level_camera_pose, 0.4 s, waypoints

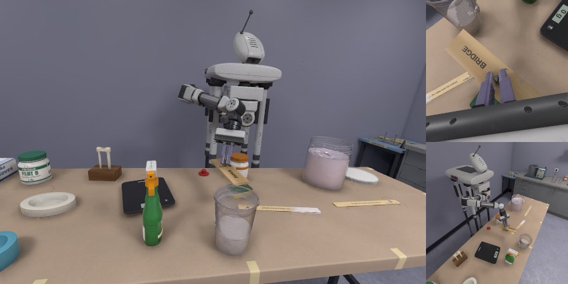R 63 268 685, -15 84 -52, -96 -1 26, 10. Base. Camera 421, 2 28 96, 100 -6 0
R516567421485584448404499526010 B500500500

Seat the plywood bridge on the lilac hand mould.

R544541431507585447401499486000
